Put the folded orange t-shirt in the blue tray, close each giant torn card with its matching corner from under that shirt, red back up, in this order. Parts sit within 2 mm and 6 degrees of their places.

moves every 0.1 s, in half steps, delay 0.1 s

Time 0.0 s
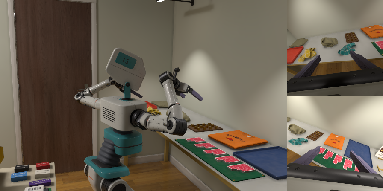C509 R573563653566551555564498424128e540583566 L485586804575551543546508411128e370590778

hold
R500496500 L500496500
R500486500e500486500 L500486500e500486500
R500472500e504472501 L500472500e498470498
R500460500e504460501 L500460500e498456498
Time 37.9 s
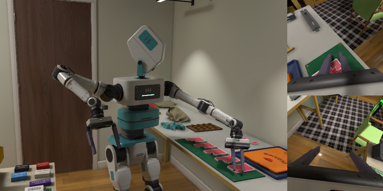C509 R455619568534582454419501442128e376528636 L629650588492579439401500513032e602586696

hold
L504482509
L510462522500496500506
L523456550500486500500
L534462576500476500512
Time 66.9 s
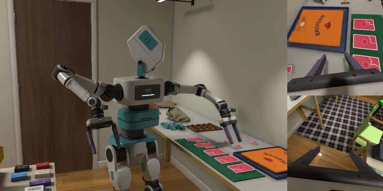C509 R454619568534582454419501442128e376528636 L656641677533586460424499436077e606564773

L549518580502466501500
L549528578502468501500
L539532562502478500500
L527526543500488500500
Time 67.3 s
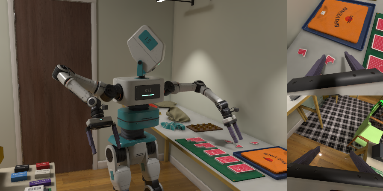C509 R455618568534582454419501442128e376528636 L666645694540587471442500419080e605560776

L512516522500494500500
hold
L500500500
hold
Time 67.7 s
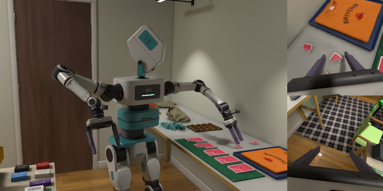C509 R455618568534582454419501442128e376528636 L669648698542587472445500417080e604559776

L500502500
L500514498
L500526498
L500528500
L500524502
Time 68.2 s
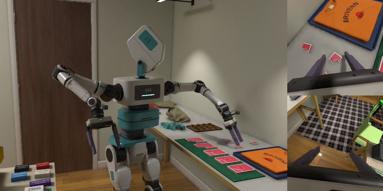C509 R455619568534582454419501442128e376528636 L669651698542587472445500417080e605562775

L498518500
L500512500500500500460
L500506500500500500460
L500504500500500500460
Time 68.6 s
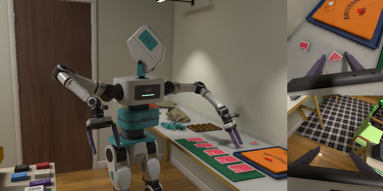C509 R455619568534582454419501442128e376528636 L669655698542587472445500417080e605563774

L500502500500500500460
L500502500502500500490
L500502500502500500490
L500502500500500500490
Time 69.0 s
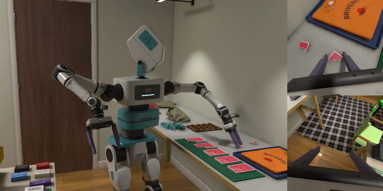C509 R454619568534582454419501442128e376528636 L669655698542587473445500417063e605563774

hold
hold
hold
hold
L496480501
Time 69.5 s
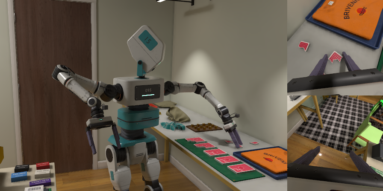C509 R454619568534582454419501442128e376528636 L669655698542587472445500417063e605563774

L486456503500502500500
L464438505500512500500
L437438506500522500500
L423456507500530500500e468428529
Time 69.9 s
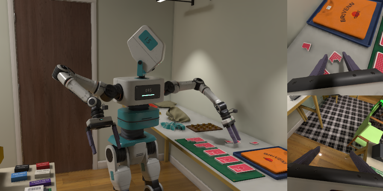C509 R455619568534582454418501442128e376528636 L663645699540586470440500420063e603556777

L418480509500534502500e468442527
L423492507500538502500e472452520
L429496506500538502500e476456512
L434500507500538502500e479460507
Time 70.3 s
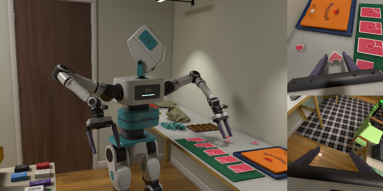C509 R455618568534582454419501442128e376528636 L644640701530587460419500441063e595540783

L436500506498538500500
L436500506498538500500
L436502506500538500500
L436502506500538500500
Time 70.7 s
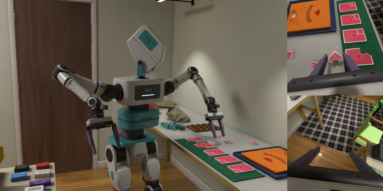C509 R455618568534582454419501442128e376528636 L630640703517586453406500466063e591534785

L434500507500538500500
L432500507500538500500
L432500509502538501500
L432500509502540501500
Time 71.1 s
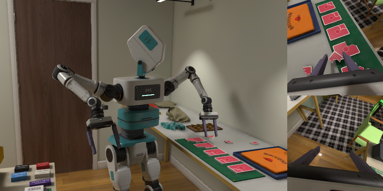C509 R454618568534582454419501442128e376528636 L615640705503587450400500493063e586534790

L432500509500540500500
L432502509500538500500
L430506510500538500500
L422516512500536500500
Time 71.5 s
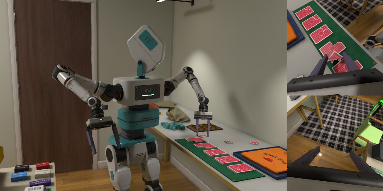C509 R454619568534582454419501442128e376528636 L600641707489587451403500523063e583535793

L419528513500532502500
L433530511500526502500
L453526508500516500500
L476516504500508500500
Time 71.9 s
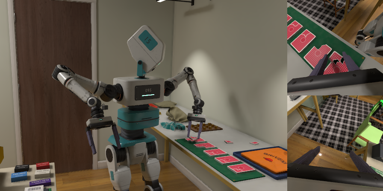C509 R454619568534582454419501442128e376528636 L587646709480587454408500540063e584536792

hold
hold
hold
L500514500500498500500
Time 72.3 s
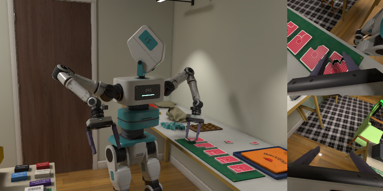C509 R455619568534582454419501442128e376528636 L585647709479587455409500542063e585536792

L500526500
L500526500
L502522500
L500514500
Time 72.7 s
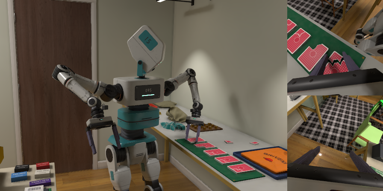C509 R455618568534582454419501442128e376528636 L585653709479586454409500541063e589539790

L500506500500500500510
L500500500500500500508
hold
hold
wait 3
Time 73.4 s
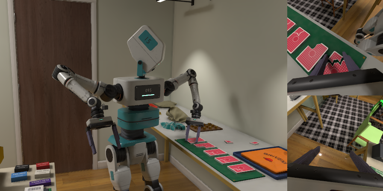C509 R455619568534582454419501442128e376528636 L585653709479587454409500541065e589539789

hold
L500500498
L496500491
L494500483500500500496
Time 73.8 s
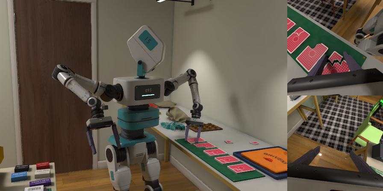C509 R454618568534582454419501442128e376528636 L584653708479587454409500541071e590540789

L494500483
L495500487
L496500493
hold
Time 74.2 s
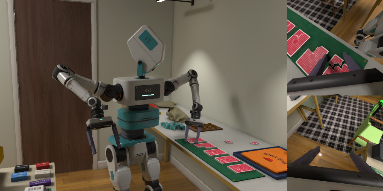C509 R455618568534582454419501442128e376528636 L583653705479587454409500541067e592540788

hold
L500500500500500500483
hold
hold
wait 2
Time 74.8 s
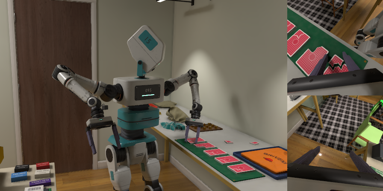C509 R454619568534582454419501442128e376528636 L583653705479587454409500541050e592540788

hold
hold
L501502506
L505502511
L508500515
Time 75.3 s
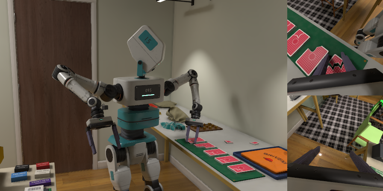C509 R455619568534582454419501442128e376528636 L584653706479587454409500541050e591540788

L506500515
L506502515
L505502513500500500507
L504500507
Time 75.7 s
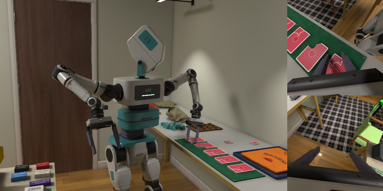C509 R454619568534582454419501442128e376528636 L585654709479586454409500541051e589539789

hold
hold
hold
hold
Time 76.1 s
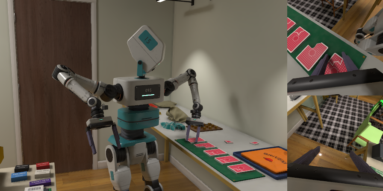C509 R455619568534582454419501442128e376528636 L585654710479586454409500541057e589539790

L500498500
L499488494
L495480489
L496486491
hold
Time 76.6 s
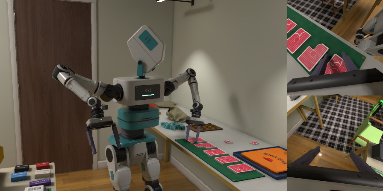C509 R454619568534582454419501442128e376528636 L584651708479587454409500541057e588538790

hold
L512482499500498500500
L529464499500494500500
L559460497500486500500e476496519
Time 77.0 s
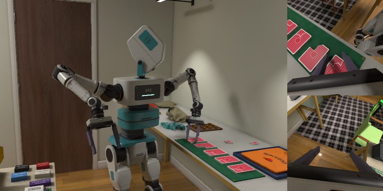C509 R455618568534582454419501442128e376528636 L586648708480587454408500540057e586536791

L588466498500476500500
L600476497500468500500
L600486497500464500497
L591492499500464500500
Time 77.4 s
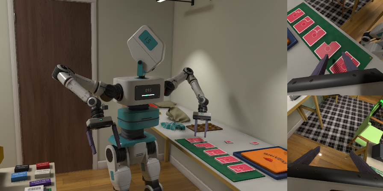C509 R455618568534582454419501442128e376528636 L605641708489587451402500521057e585537792

L581496500500464498500
L572498500500464498500
L568500501500462500500
L566500502500462500500
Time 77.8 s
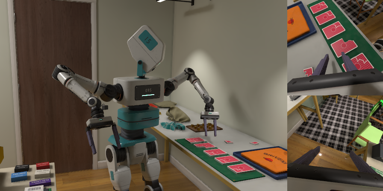C509 R454619568534582454419501442128e376528636 L622641708502587450400499494054e587537790

L565500502500464498500
L563500503500464498500
L563500503500464500497e518494481
L563500503500464500500e519496479
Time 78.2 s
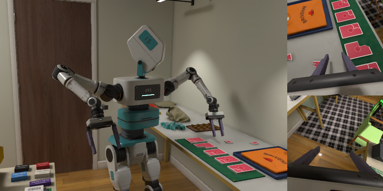C509 R454618568534582454419501442128e376528636 L637641708516587453406500467051e591535786

L563500504500462500500e519492477
L561500505500462500500e519492477
L559498505500462498500e519500479
L557500506501462498500e518506483
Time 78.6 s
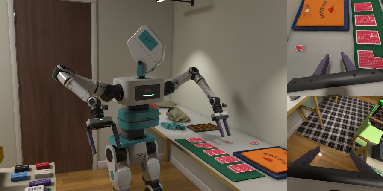C509 R454618568534582454419501442128e376528636 L650641709529587459419499442051e595535781

L557500506500462500497e517516487
L555500506500462500497
L556500508500464500500
L554500509500464500497
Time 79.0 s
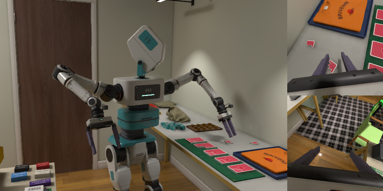C509 R455619568534582454419501442128e376528636 L662641710539587469438500422050e599540779

L550500508500462500500
L548500508500462500500
L548500508500462498500
L545500507500464498500
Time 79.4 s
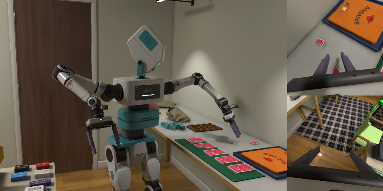C509 R454619568534582454419501442128e376528636 L674641712546587481462500407048e602550778

L543500508500464500500
L541498508502464500500
L539500509502464500500
L542500510500464498500
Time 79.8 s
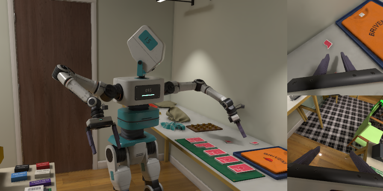C509 R454618568534582454419501442128e376528636 L682641713549587493486500401048e605560775

L542500510500462498500
L539500509502462500500
L537500509502464500500
L539500509500464498500
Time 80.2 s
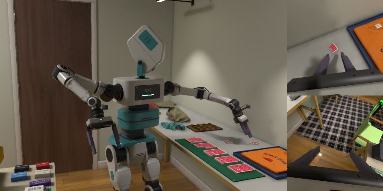C509 R454618568534582454419501442128e376528636 L692641716548587509518500402048e609578763

L540504510500464498500
L542514510501464498500
L540522510501464498500
L534528510500470500500
